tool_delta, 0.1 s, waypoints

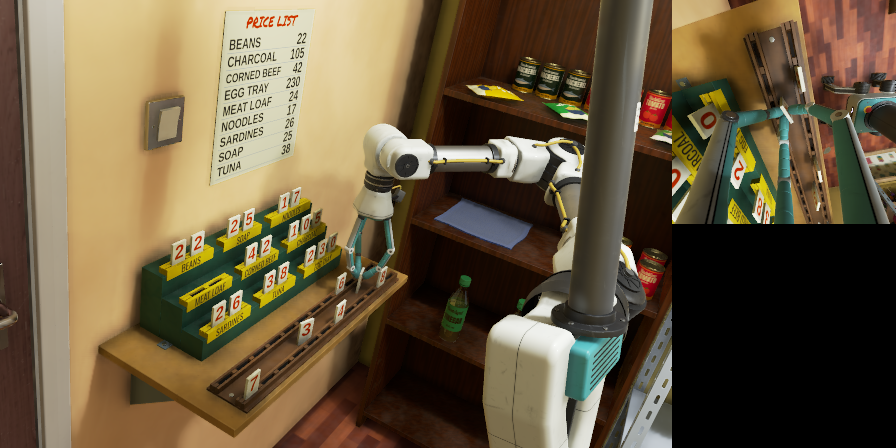R 166 661 1168, 0 100 -1, 26 -1 -97, 6, tips 0 -8 200, 12 6 199, -6 3 200. Base. Camera 711, 7 43 90, 99 -17 0

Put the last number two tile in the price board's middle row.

R489504460500500502494t500510496i488494495m510494495 B500501500
